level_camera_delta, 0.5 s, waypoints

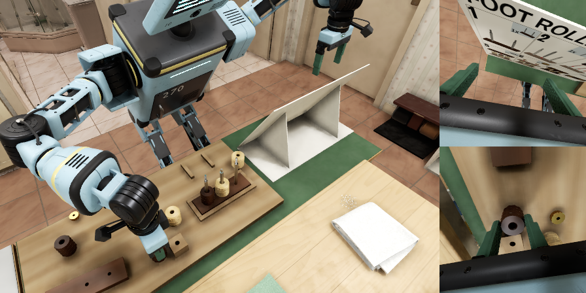R -171 635 292, 0 100 0, -58 0 82, 39. L 350 450 832, 0 100 0, -77 0 -64, 110. Base. Camera 702, -2 71 71, 100 2 0

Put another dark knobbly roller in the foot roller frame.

R501446501500500500461 B500500500
